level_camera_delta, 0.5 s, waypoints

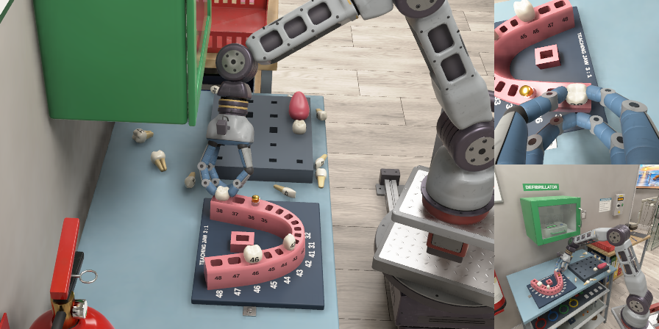R -17 1034 1288, -8 82 -57, -98 5 20, 20, tips 19 -17 145, 18 18 146, -18 4 141, -18 -5 141. Base. Camera 1100, 2 60 80, 100 -3 0

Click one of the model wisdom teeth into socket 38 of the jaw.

R500508500501500499485t500518493i500473488m500483491r500517491 B500500500
